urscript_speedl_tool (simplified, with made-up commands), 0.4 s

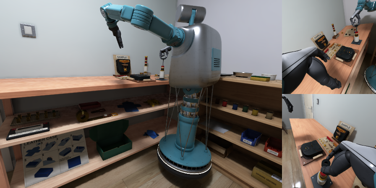R 223 -47 1357, -10 87 -48, -94 7 33, 16, tips 16 23 125, 16 63 125, 7 45 64. L -145 -105 976, 34 94 5, 13 0 -99, 81, tips 15 1 124, 21 -95 126, 5 -95 125. Base. Camera 996, 1 24 97, 100 -5 0

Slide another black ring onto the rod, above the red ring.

right: speedl(in_tool([-0.015, 0.005, 0.021, 0.00, 0.00, 0.00]), a=5)
right: rq_move(252)
right: set_thumb([-0.004, 0.001, 0.000])
right: set_index([0.000, 0.000, 0.000])
right: set_middle([0.000, 0.000, 0.000])
left: speedl(in_tool([0.000, 0.000, 0.000, 0.00, 0.00, 0.00]), a=5)
left: rq_move(41)
left: set_thumb([0.000, 0.000, 0.000])
left: set_index([0.000, 0.000, 0.000])
left: set_middle([0.000, 0.000, 0.000])
set_base([0.000, 0.000, 0.000])
